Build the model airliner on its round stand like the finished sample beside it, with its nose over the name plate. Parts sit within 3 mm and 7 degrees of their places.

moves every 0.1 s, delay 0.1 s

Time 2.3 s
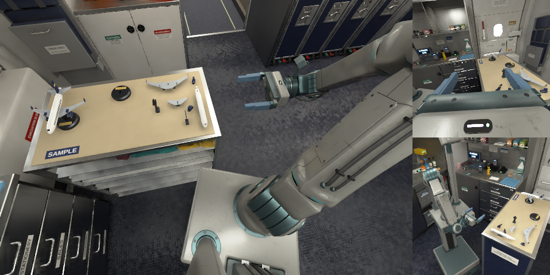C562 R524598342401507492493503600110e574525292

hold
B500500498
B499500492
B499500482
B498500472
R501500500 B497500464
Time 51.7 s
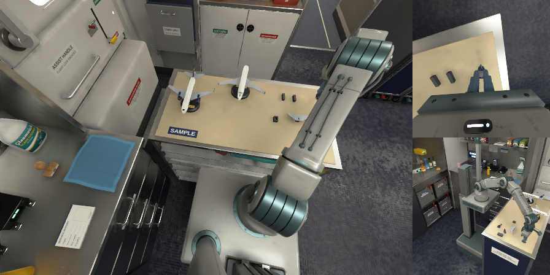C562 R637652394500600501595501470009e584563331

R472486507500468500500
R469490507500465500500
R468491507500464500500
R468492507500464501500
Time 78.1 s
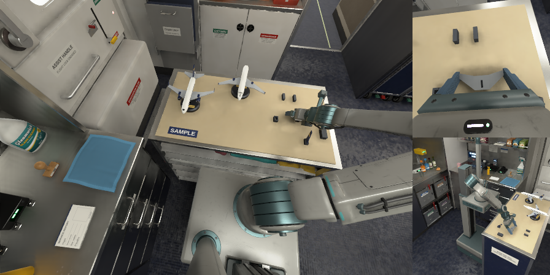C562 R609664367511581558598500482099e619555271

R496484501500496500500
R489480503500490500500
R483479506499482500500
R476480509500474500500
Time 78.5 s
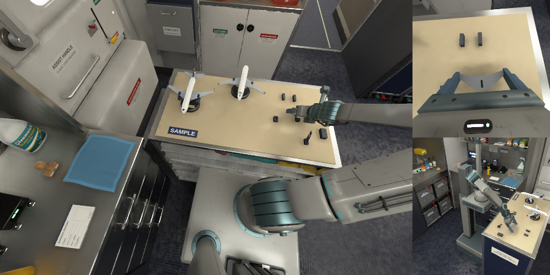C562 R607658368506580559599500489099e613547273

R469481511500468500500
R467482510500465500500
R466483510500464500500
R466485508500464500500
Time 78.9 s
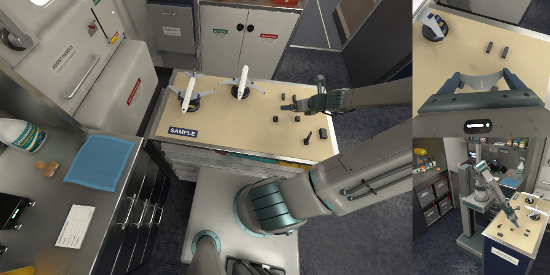C562 R595650372481581556594499533099e597535283

R467487507500463500500
R468487507500463501500
R468487507499464501500
R468487506499464500500
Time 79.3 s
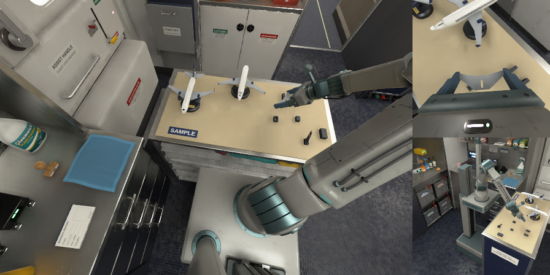C562 R581643375455581538564499577099e592534292

R468488506500464500500
R470489506500464500500e500514524
R471491506500464500500
R472492506500464500500
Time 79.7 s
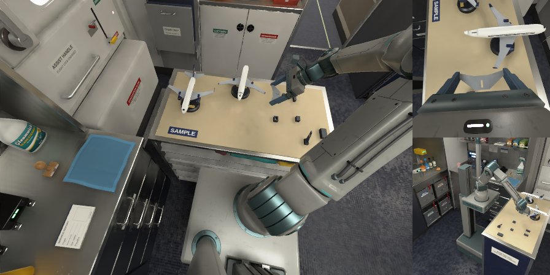C562 R567638378442581510516499599099e591539302

R471494506500464501500
R472495507500464500500
R473496507500464500500
R474497507500464500500
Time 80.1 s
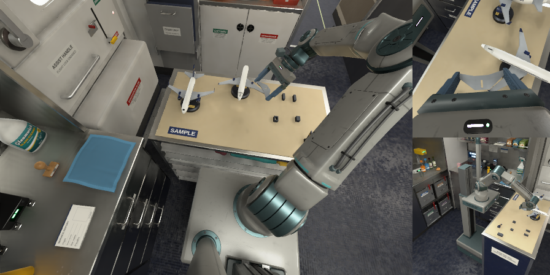C562 R555636380445581479463499593099e587546315

R475499507500464500500
R476503507500464500500
R476507507500465500500e476524530
R479510507500470500500e478523526
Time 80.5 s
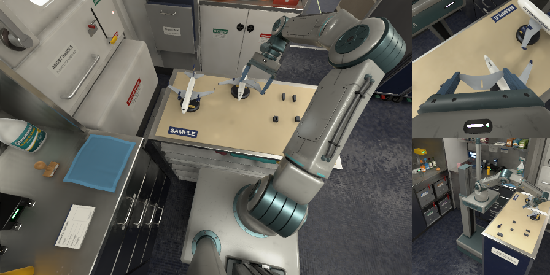C562 R544635383464581454421499561099e578555329

R484511506500476500500
R490510504500484500500
R494507502500492500500
R498504501500497500500
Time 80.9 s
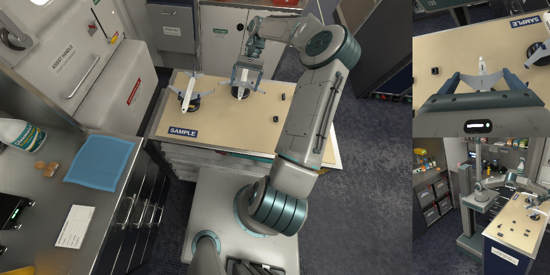C562 R537639385483581444404499528099e569563338

hold
hold
hold
hold
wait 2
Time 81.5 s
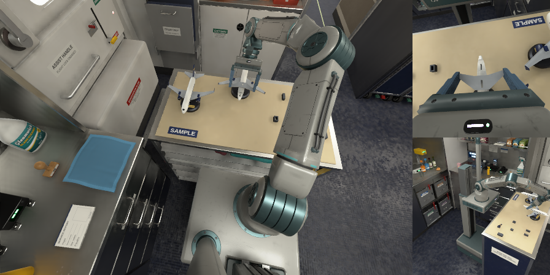C562 R537640386485581444403499526099e568563339

R499500497
R498501492
R497502486
R496502481
R495503480
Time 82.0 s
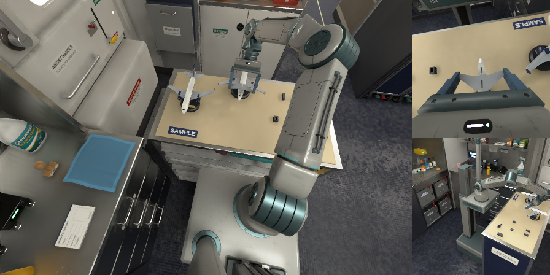C562 R536641383485581444403499525099e569561337

R495504482
R497506488
R499507494
R500507498
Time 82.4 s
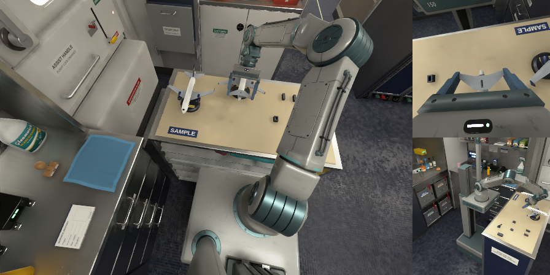C562 R534643375485581444403499526099e570557334

R500506500
R500504500
R500503500
hold
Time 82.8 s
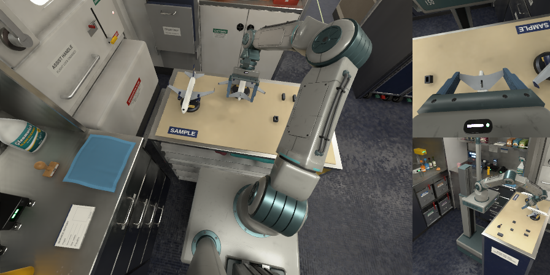C562 R534645375485581444403499526099e571558335

hold
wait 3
R500500500500499500511
hold
hold
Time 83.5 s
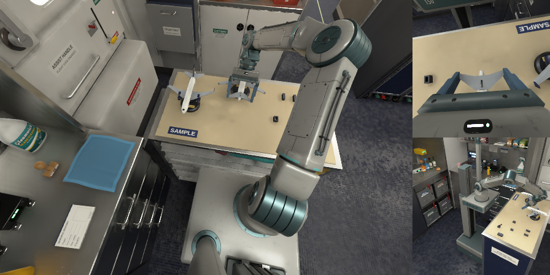C562 R534646375485581444403499525101e570558335

hold
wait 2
R500496501
R501492502
R501485501500501500500
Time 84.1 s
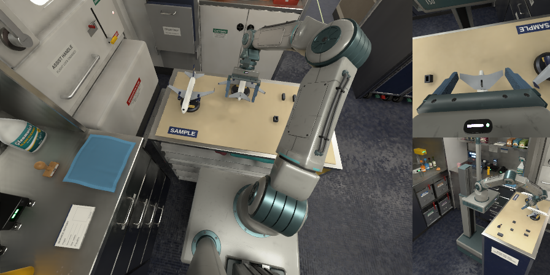C562 R534645375485581444403499525110e570558335

R503480500500503499500e504491492
R507479497501509499500
R512483494502516500460
R519488489503525499460
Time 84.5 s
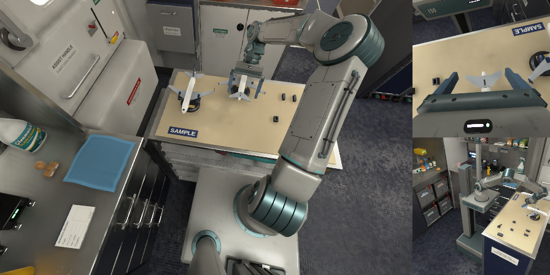C562 R536637375481582446406500534105e572554331

R523494485503531498460
R526498483503535498466
R527501484503536497500
R529502484503536497500
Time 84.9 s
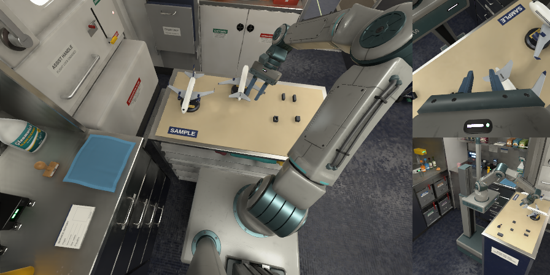C562 R546635369462585464431500572036e579543317

R529503484502536496500e508477461
R530504484502537496500
R530505484501537496500
R531505483500536496500
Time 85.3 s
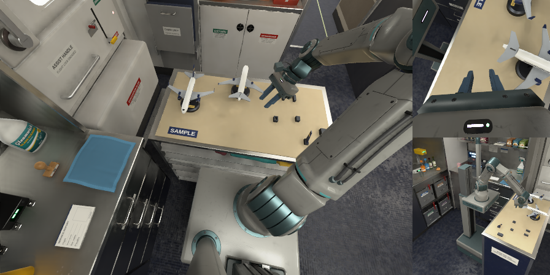C562 R559637362454588490478499598036e582533301

R531505483500536496500
R532506483500536495500
R533506483499536495500
R533507483498536496500
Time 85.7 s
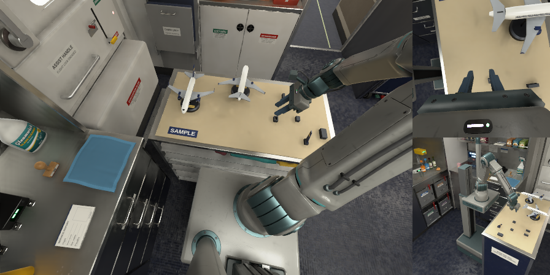C562 R572639355460591514531499595036e579525288

R533507482497536496500
R533507481497536496500
R533507481497536497500
R534508481496536497500
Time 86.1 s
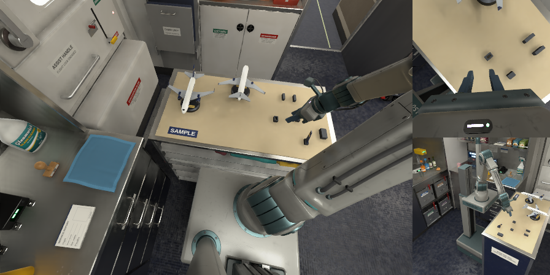C562 R587642347476593528576500565036e574521282

R534509480496536498500e497498495
R533510480496536498500e500499498
R533512479496535499500e500501503
R529513482496531499500e501503508
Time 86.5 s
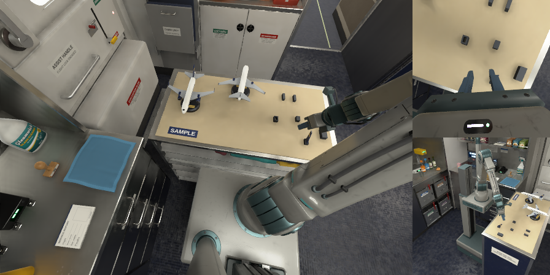C562 R602646339494595531598500517036e572520280

R523513485496525499500e503504509
R515510490497517499500
R508507494499509500500
R504504497499504500500
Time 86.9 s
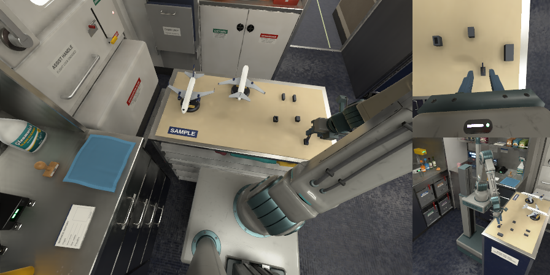C562 R610651333504596527599500485036e574521283

hold
hold
hold
R500500500
hold
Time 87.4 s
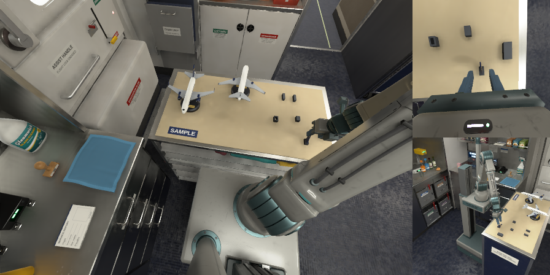C562 R611652333505596526599500483036e574522284

hold
R500504501
R500508501
R500514502500501500500
R500518502
R500518502
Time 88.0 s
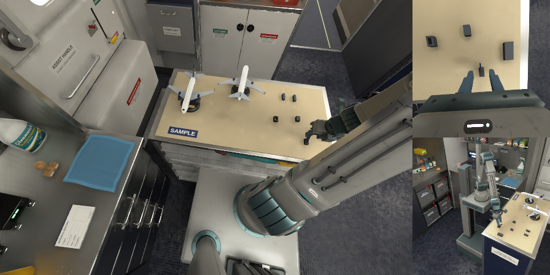C562 R611655333505596526598500482036e577523285

R501516502
R501511501
R500507501
R500503501
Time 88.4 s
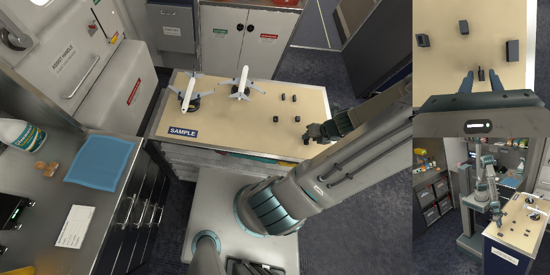C562 R611662334505596526598500482036e583527288

hold
R500500500
R500500500500500500464
hold
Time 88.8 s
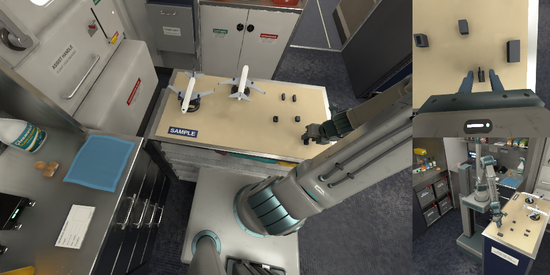C562 R611663334505596526598500482036e584528288

R500500500
hold
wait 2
R500497500
R500494500
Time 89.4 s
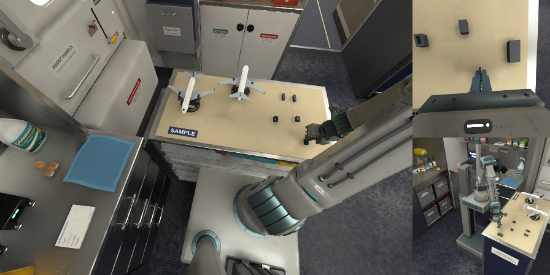C562 R611663334505596526598500482002e584528288

R499488500
R498483501500498500500
R494480504500492500500
R488479509500486500500
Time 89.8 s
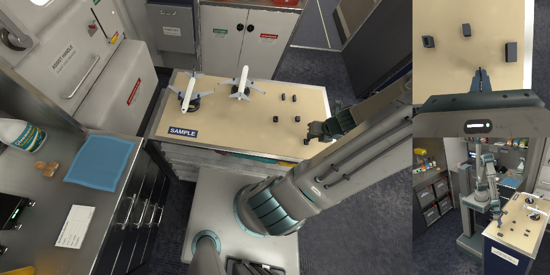C562 R611657335504596526599500484002e579525287

R480480515500477500500
R474483518500470500500
R470485520500465500500
R469487521500464501500
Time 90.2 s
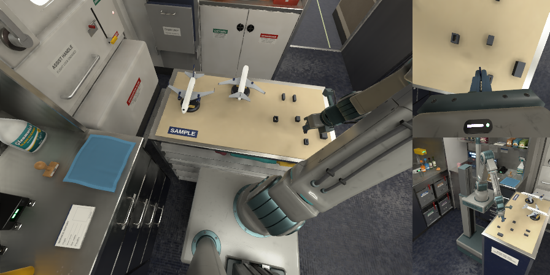C562 R601649341495597526598499521002e573522285

R468488522500463501500
R469489521500463501500e502502504
R469489521501463500500e503502505
R470489521501463500500e502503508
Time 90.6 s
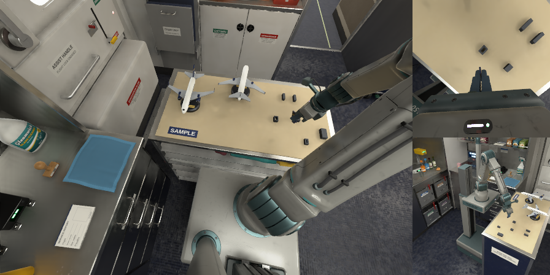C562 R588644350483597519573499569002e572522286

R469490521500463500500e501504512
R469490520500464501500e502506513
R470490520500464501500e502507515
R471491519500463500500e502508517
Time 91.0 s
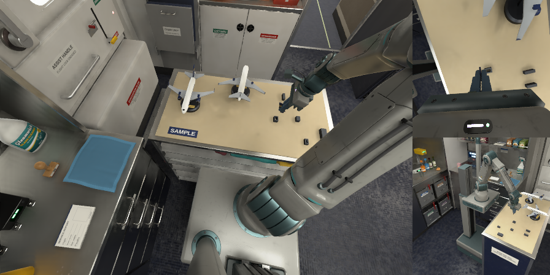C562 R575639358475597508527499596002e572523290

R471492520500463500500e502509519
R471492520500463500500e502510521
R471492520500464500500
R472492520500464500500
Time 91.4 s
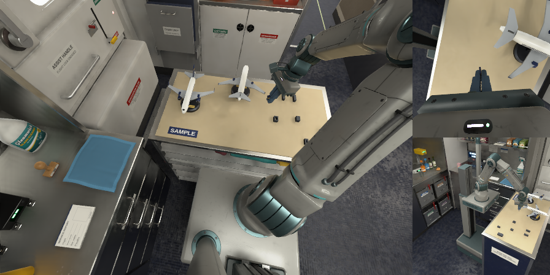C562 R562636367475597494472499596002e573527298

R472494520500463500500
R472495520500463500500
R473497520500464500500
R474500520500465500500
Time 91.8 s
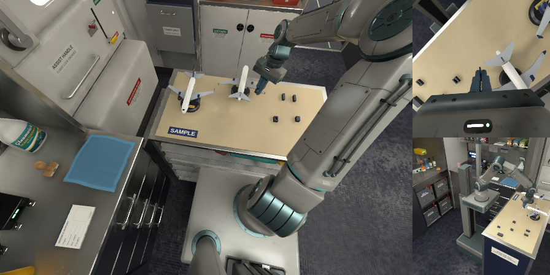C562 R550633375482597482426499568002e572532309

R477504518500469500500e496518525
R481506515501475500500
R488506510501484500500
R494505504500491500500
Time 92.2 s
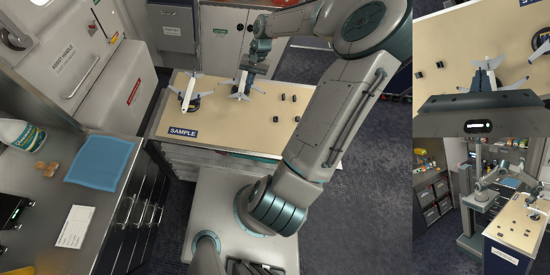C562 R541635382492597477405499531002e569540319

R498503502500496500500
R499501501
hold
hold
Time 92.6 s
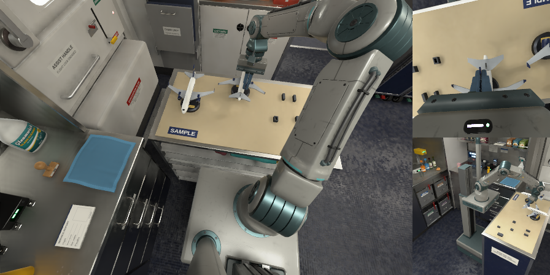C562 R539636383493597476403499526002e568541322

hold
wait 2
R498501498
R495502495500499500500
R492503491
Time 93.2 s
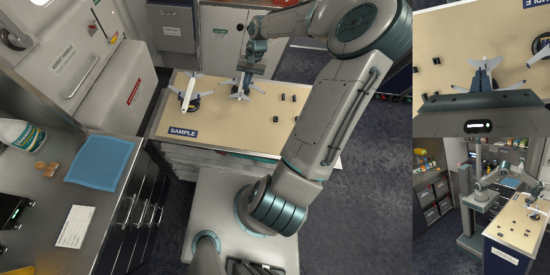C562 R539636382493597476404499526002e568541321

R490504489
R491506491
R494507494
R497507497
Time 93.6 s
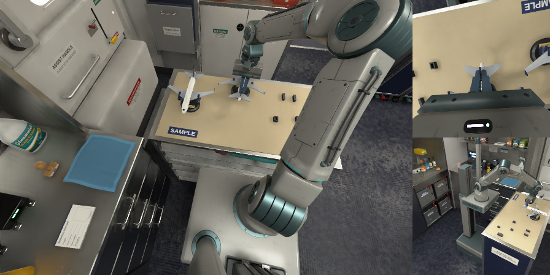C562 R535638379493597476403500525002e567540321

R499507500
R500506500
R500506500
R500504500
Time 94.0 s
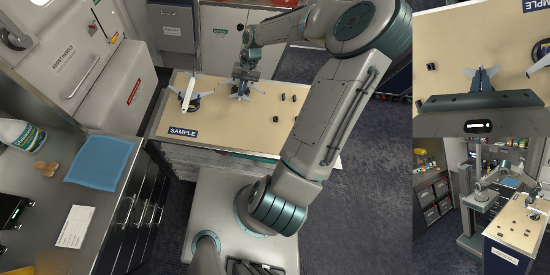C562 R535641378493597476403499526002e567540321

R500502500
R501501500
hold
R500500500
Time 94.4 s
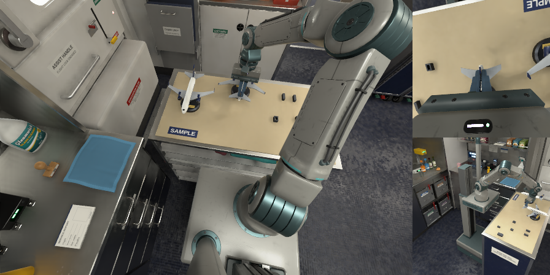C562 R535642378493597476403500526002e567541322

hold
hold
hold
R500500500500500500522
hold
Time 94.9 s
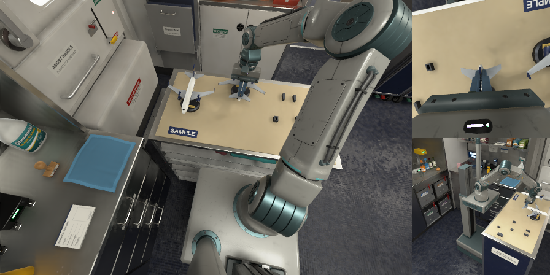C562 R535642378493597476403500526002e567541322

hold
hold
hold
hold
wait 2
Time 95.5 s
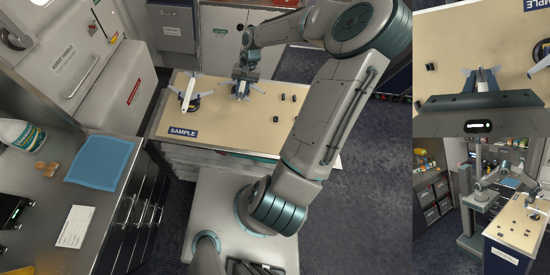C562 R535642378493597476403500526024e567541322

R501496501
R501492502
R501485502
R501480503
R501473505
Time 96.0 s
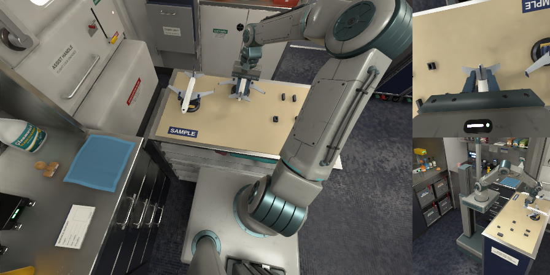C562 R535639379493597476403500525024e567540321

R502468506500500500540e500493492
R502463507500500500540e500493492
R502460508500500500540
R502457509500500500540
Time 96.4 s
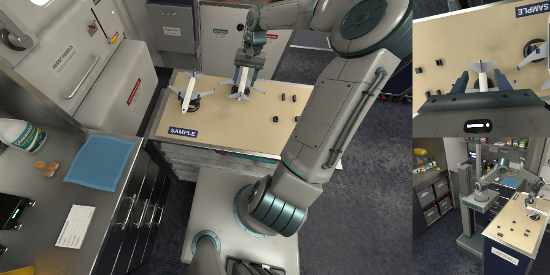C562 R536626381493597476403499525064e566537318

R502457509500500500537
R502460508
R502466507
R501477505
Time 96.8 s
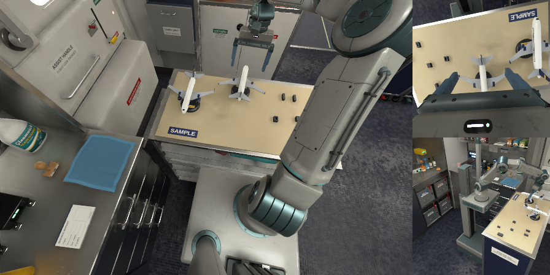C562 R536608385493597477403499526110e564534315

R501487503
R501493502
hold
R500499500
